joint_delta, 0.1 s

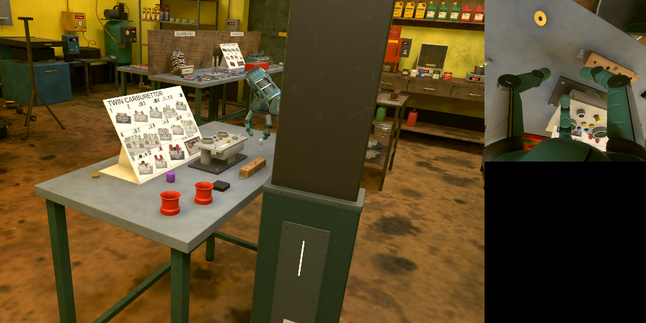R joints -48 29 82 -34 -89 -125, 451 318 116, 0 0 -100, -97 23 0, 56, tips 0 -36 152, 32 18 152, -32 18 153. Torso joints 816. Base. Camera -991 -108 545, 89 30 -35, 35 -93 7

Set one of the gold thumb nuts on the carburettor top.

R561480470534596453501t500500500i500500500m500500500 B500500500
